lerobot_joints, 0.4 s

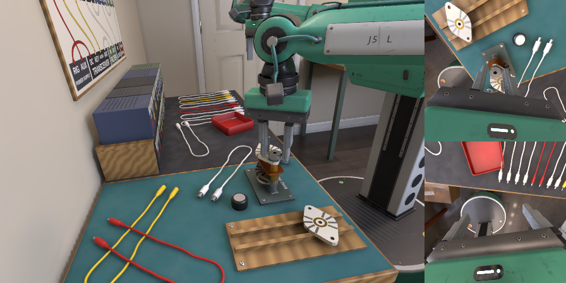R joints 109 56 -89 125 -72 97 -110, 445 -232 220, 0 0 -100, 0 -100 0, 110. L joints 93 29 -91 81 92 -91 90, 675 152 112, -1 1 -100, 61 -79 -1, 33. Torso joints 502. Base. Camera 956 490 359, -35 -82 -46, -90 43 -7
{"right_j1.pos": 108.6, "right_j2.pos": 55.8, "right_j3.pos": -89.1, "right_j4.pos": 124.8, "right_j5.pos": -72.1, "right_j6.pos": 97.2, "right_j7.pos": -109.7, "right_grip.pos": 100, "left_j1.pos": 93.0, "left_j2.pos": 29.4, "left_j3.pos": -91.3, "left_j4.pos": 81.2, "left_j5.pos": 92.3, "left_j6.pos": -91.0, "left_j7.pos": 89.7, "left_grip.pos": 30, "t1.pos": 501.7, "forward.pos": 0.0, "left.pos": 0.0, "turn_left.pos": 0.0}

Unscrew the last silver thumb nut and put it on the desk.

{"right_j1.pos": 109.0, "right_j2.pos": 55.8, "right_j3.pos": -88.8, "right_j4.pos": 124.6, "right_j5.pos": -71.6, "right_j6.pos": 97.6, "right_j7.pos": -109.8, "right_grip.pos": 100, "left_j1.pos": 92.9, "left_j2.pos": 29.2, "left_j3.pos": -90.5, "left_j4.pos": 81.2, "left_j5.pos": 92.0, "left_j6.pos": -91.9, "left_j7.pos": 36.7, "left_grip.pos": 30, "t1.pos": 497.3, "forward.pos": -0.2, "left.pos": 0.2, "turn_left.pos": 0.0}
